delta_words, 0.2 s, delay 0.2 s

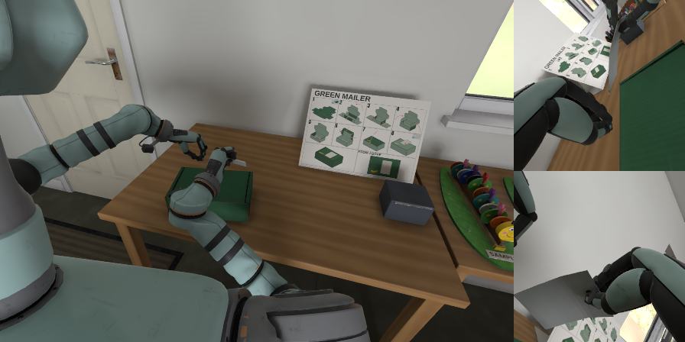R -60 374 577, 38 44 81, 18 -90 40, 0, tips 13 35 104, 18 43 105, 4 44 105. L -164 424 654, 30 95 9, -91 31 -29, 0, tips 13 -36 102, 18 -43 104, 4 -44 104. Base. Camera 1323, 2 58 81, 100 -3 0

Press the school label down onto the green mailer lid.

R left 43 away 3 ccw 1t501509497i499495498m499498499 L right 0 tipaway 0 open 3t499505502i500496502m500497502 B500500500
